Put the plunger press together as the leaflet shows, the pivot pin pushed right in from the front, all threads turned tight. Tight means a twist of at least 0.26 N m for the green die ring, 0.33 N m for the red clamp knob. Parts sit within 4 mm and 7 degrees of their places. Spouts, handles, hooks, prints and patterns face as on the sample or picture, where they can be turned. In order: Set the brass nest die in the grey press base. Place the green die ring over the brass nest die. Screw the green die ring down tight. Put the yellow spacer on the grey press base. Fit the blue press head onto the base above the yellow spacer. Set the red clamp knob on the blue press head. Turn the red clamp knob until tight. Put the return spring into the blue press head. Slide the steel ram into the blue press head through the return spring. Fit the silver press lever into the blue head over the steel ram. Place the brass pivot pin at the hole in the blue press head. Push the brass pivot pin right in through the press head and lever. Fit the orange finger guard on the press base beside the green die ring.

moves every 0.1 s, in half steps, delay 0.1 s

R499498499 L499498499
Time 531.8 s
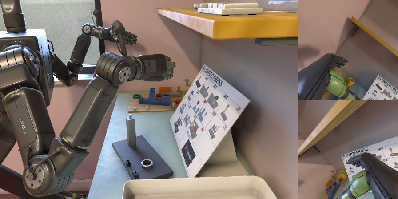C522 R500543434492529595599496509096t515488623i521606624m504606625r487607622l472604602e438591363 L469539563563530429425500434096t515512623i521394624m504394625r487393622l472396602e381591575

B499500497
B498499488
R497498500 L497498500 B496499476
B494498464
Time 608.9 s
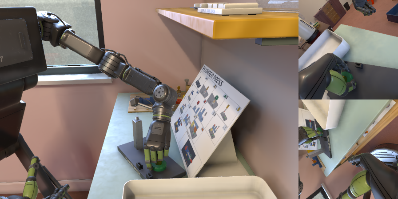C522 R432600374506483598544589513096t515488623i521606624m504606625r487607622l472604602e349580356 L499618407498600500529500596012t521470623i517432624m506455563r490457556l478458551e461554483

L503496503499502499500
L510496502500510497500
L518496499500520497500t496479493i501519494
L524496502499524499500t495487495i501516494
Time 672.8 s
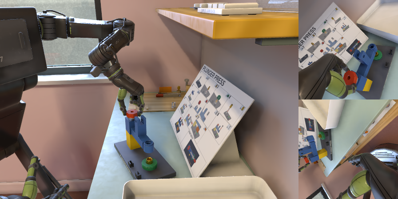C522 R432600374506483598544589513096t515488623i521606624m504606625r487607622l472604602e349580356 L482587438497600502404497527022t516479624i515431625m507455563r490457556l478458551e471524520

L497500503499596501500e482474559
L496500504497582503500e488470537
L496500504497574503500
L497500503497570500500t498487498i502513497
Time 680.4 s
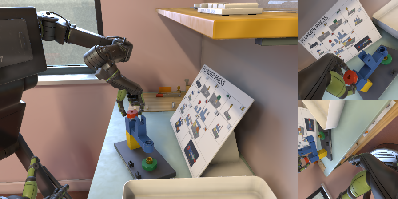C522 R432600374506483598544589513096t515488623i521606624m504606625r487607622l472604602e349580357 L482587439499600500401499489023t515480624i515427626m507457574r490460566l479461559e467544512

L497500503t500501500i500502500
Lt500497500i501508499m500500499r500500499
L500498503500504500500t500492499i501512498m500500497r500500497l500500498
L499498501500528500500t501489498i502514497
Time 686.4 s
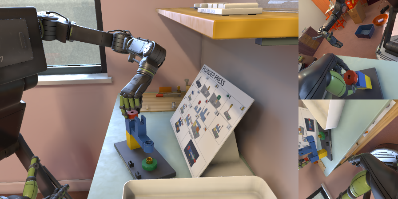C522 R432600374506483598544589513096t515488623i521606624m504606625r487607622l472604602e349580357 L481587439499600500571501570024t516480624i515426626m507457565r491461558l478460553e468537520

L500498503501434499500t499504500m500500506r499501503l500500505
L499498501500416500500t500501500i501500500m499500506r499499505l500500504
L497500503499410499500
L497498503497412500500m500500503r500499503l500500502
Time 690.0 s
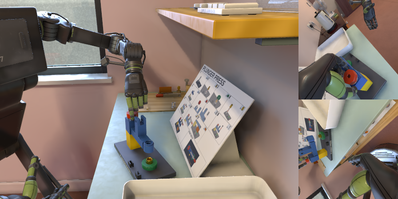C522 R432600375506483598544589513096t515488623i521606624m504606625r487607622l472604602e349580357 L481588439499600501483499599032t515485624i515421626m507457574r491460565l479461558e461543536

L500498500500406500500t500495500i500505500
L500496500500418500500
L500498500500444500500t500495500i500506500
L499498501501476499500t500496500i500506500
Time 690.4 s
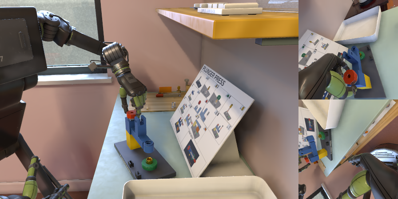C522 R432600374506483598544589513096t515488623i521606624m504606625r487607622l472604602e349580357 L481587439498600500426499567026t515482624i515424626m507457574r491460565l479461559e458554531

Lt500497500i500506499
Lt500497500i500501499
L499500501500500500500t500496500
L499500501500518500500t500499500i500504500
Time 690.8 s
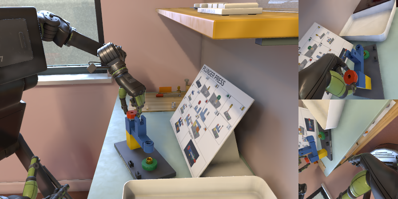C522 R432600374506483598544589513096t515488623i521606624m504606625r487607622l472604602e349580357 L482587439499600500419499559022t515478624i515427625m507457574r491460565l479461559e458555529

L499500501500546500500t500495499i501509499m500500499r500500499l500499499
L500498503500570500500t500491498i501514498m500500497r500500497l501500497
L500498503499584501500t500489498i502514497
L500498503499592501500i502515497m500500497r500500497l501499497e512462516
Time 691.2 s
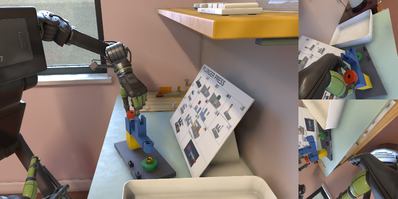C522 R432600374506483598544589513096t515488623i521606624m504606625r487607622l472604602e349580357 L481588439499600501447499585020t516477624i515428625m507457572r491460564l479461557e458552533

L500498503500592500500m500500497r499500497l501500498
L499498501500592500500t499489498i502514497m500500497l500500498
L499498501499594501500m500500497r500500497l500500498
L499498501499596501500t499492498i501510498
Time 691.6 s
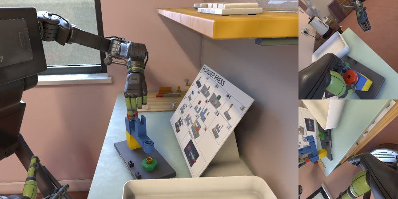C522 R432600374506483598544589513096t515488623i521606624m504606625r487607622l472604602e349580356 L481588439499600501513499599020t516478624i515428625m507457569r490460560l479461554e461546533

L499498501499588501500t500497500i500503500m500500501r500499500l501500500
L499498501500572500500t500501500i500499500r500500502l501500501
L499498501500542500500t500503500i500497500
L497498503500510500500t500505500i501495500l500500501
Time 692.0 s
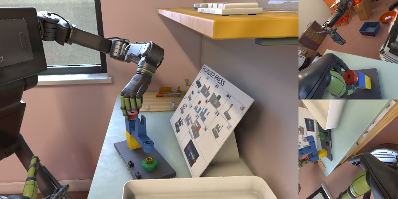C522 R432600374506483598544589513096t515488623i521606624m504606625r487607622l472604602e349580356 L482587439498600500565501576022t516479625i514427626m507457569r490460560l479460554e465546521

L497498503500472500500t499507500i500493500m500500503r500500502l500500502
L499498501499442499500t499505500i500496500m500500504
L500498503500420497500r500500502
L500498503500408500500m499499502r500500502l500500502
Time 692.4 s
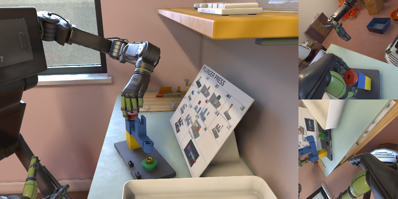C522 R432600374506483598544589513096t515488623i521606624m504606625r487607622l472604602e349580357 L482588439499600501543500590032t515485624i515421626m507457572r491460562l479461556e464547524

L497498500500404500500m499500502
L494498500500404500500r500500502l500500502e473532526
L497498500499402499500m500500501l500500502e465568498
L499500501500398500500t500497500i501503500r499500502
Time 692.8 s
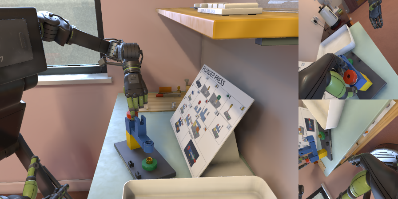C522 R432600374506483598544589513096t515488623i521606624m504606625r487607622l472604602e349580356 L481588439499600501473499596032t515486624i515421626m506457574r491460565l479461558e459549534

L499498501500404500500t500495500i501505500e485548464
L500496500500420500500i500505500
L500498500500448500500t500495500i500505500
L499500501501478499500t500496500i500505500
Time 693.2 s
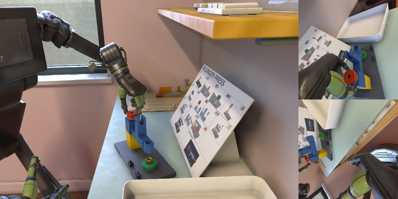C522 R432600374506483598544589513096t515488623i521606624m504606625r487607622l472604602e349580356 L482587439498600500421499561026t515482624i515425626m506457574r490460566l479461560e455560528

Lt500496500i500506500
Lt500496500i500501500
Lt500499499i500503499
Lt500495499i501508498m500500499r500500499l500500499
Lt500491498i501513497m500500497r500500497l500500497
L497500503t500489498i501515497l501500497
Li501514497m500500497r500500497
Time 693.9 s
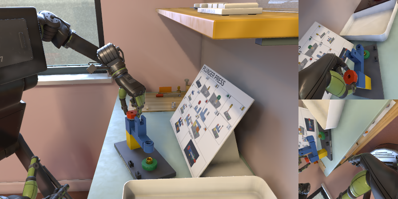C522 R432600374506483598544589513096t515488623i521606624m504606625r487607622l472604602e349580357 L482588439499600500418499557021t516478624i515428625m506457573r490460565l478461558e455562526

Lm500500497r500500497l501499498
Lm500500497l501499498
Lm500500497r500500497l500500498
L497500503500508500500m500500497r500499497l500500498
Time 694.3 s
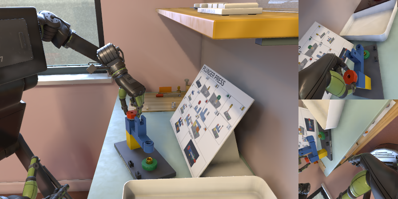C522 R432600374506483598544589513096t515488623i521606624m504606625r487607622l472604602e349580357 L481588439499600500418499557020t515477624i515428625m506457569r490460561l479460555e454562526

L497500503500534500500
L497500503501560501500m500500497r500499497l500499498
L497500503501582501500
L499500504499596501500
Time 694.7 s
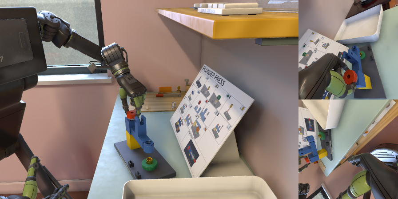C522 R432600374506483598544589513096t515488623i521606624m504606625r487607622l472604602e349580357 L481588439499600501434499575020t515477624i514428625m506456566r490459558l478460553e455559530

L499500504499600501500m500499498r500499499l500499498
L497500503499600501500
L499500501499602501500
L499498501499602501500t500492498i502510498r500499499
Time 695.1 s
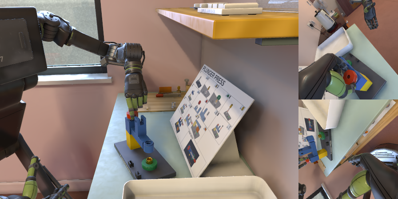C522 R432600374506483598544589513096t515488623i521606624m504606625r487607622l472604602e349580357 L481588439499600501500499600020t515477624i514428625m506456563r490458557l478458551e458552532

L499498501499590501500t500497500i501503500r499500500
L499498501499572501500t500501500i500499500m500500501r500501500l500500501
L497498503500542500500t500503500i499496500
L497498503500510500500t500504500i500495500
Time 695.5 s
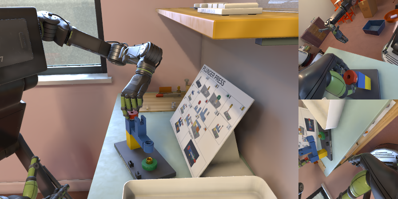C522 R432600374506483598544589513096t515488623i521606624m504606625r487607622l472604602e349580357 L481588439498600500561501579022t515479624i515427625m506455563r490458556l478458551e463551520

L499498501499472499500t500506500i501494500m500501505r500500502l500500501
L499498501500440497500t500505500i501496500m500501507r500501506l501503503
L500498503501416499500t500503500m500501507r500501505l501503505
L500498503500402500500m500500505l501502505
